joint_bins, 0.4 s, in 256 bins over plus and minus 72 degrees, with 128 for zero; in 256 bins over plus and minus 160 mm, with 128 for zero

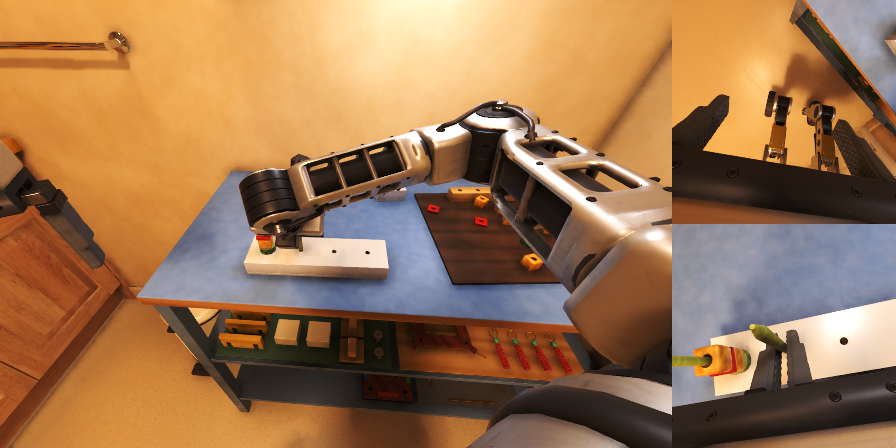R joints 88 31 -98 111 -131 96 111, 492 -142 910, 54 -29 -79, -48 -87 0, 8. L joints 109 45 -88 108 -72 100 -115, 397 169 1054, 0 0 -100, 0 -100 0, 110. Torso joints 375. Camera 116 -38 1257, 68 -34 -65, -44 -90 0

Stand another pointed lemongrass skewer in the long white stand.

127 128 127 127 126 127 129 16 128 128 128 128 128 128 128 255 128
